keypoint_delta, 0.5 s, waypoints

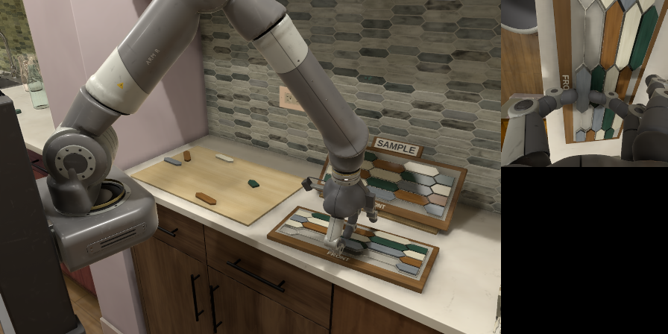R 202 582 805, 7 99 10, 56 -12 82, 16, tips 0 -23 158, 30 110 168, 0 16 160, -30 110 168. Base. Camera 620, -1 43 90, 100 3 0

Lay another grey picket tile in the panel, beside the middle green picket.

R499508501510497512493501487t500501499i500500500m500496498r500500500 B500500501
